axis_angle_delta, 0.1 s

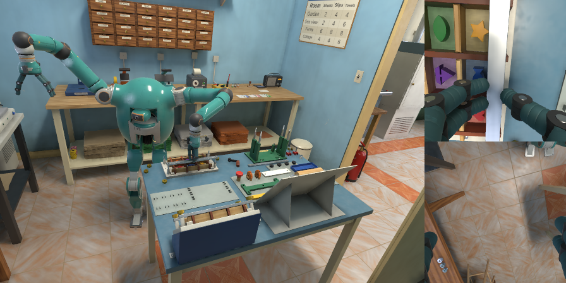R 373 -481 408, 0 0 -100, 0 100 0, 126, tips 0 -75 146, 12 74 147, -12 74 147. L 484 286 93, -1 -1 -100, 98 22 -1, 12, tips 0 14 144, 12 -15 146, -12 -14 146. Base. Camera 1650 128 805, -87 19 -45, 17 98 9

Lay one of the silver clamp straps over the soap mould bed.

right position: 0.0 0.0 0.0
left position: 0.0 0.0 -0.2; gripper: 0.0; thumb: 0.0 -2.5 -1.3; index: 0.0 2.2 -1.0; middle: 0.0 2.3 -1.0
base: 0.0 0.0 0.0
